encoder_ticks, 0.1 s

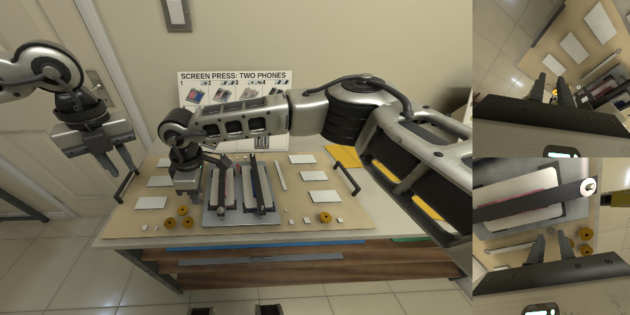R joints 95 -3 -101 84 -84 80 -4, 384 97 866, 0 0 -100, -100 -1 0, 26. L joints 113 61 -103 115 -77 92 -96, 389 254 969, 0 0 -100, 51 -86 0, 23. Torso joints 350. Base. Camera 124 -3 1231, 75 -2 -66, -3 -100 0
3126,2010,902,2999,1096,2953,1997,26,3332,2740,880,3354,1175,3095,951,23,350,0,0,2048

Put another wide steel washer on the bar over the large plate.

3117,2008,895,2994,1088,2946,1995,26,3332,2740,880,3354,1175,3095,950,23,350,0,0,2048
